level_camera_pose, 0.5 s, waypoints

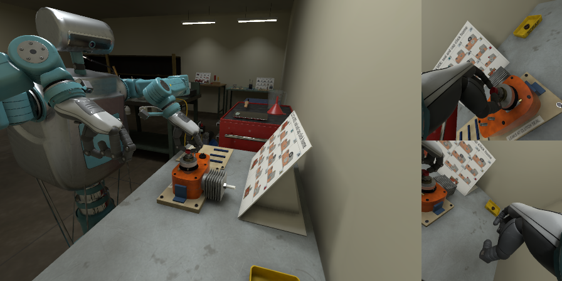R -209 196 357, 0 100 0, 95 0 -30, 27, tips 16 18 106, 16 76 108, 6 43 74. L -66 274 578, 3 100 5, -95 2 30, 7, tips 18 -31 107, 18 -61 108, 6 -45 63. Base. Camera 430, 1 37 93, 100 -3 0
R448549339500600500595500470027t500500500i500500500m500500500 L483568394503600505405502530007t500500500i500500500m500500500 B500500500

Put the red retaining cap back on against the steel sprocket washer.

Rt500500501m500500499 L484568395514597520405508531000t500498498i501505497
